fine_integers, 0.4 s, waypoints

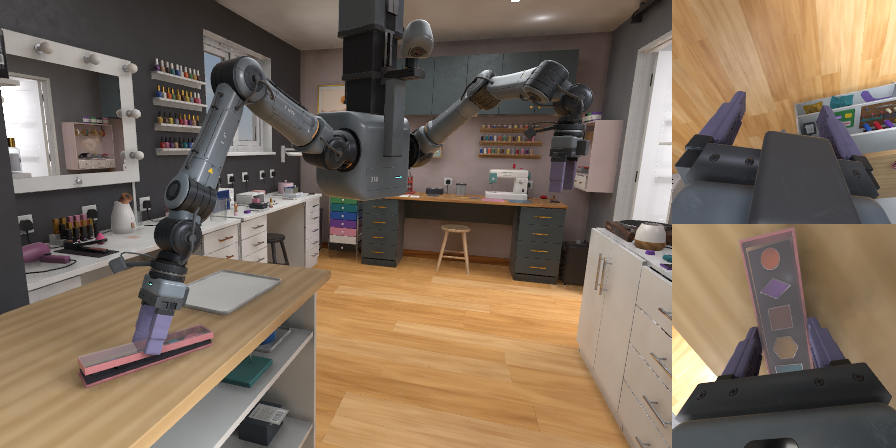R 131 -810 33, 6 -38 -93, -99 7 -9, 58. L 592 49 311, 0 0 -100, 0 -100 0, 94. Base. Camera 865 -1084 401, -67 72 -19, 73 68 2
13149,-80952,3313,19469,-21306,4722,5790,59206,4880,31126,31411,-8,3,9400,0,0,0

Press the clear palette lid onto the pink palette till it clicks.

13065,-81335,3004,19514,-21358,4632,4965,59199,4872,31126,31414,-7,3,9400,-1,-1,-1
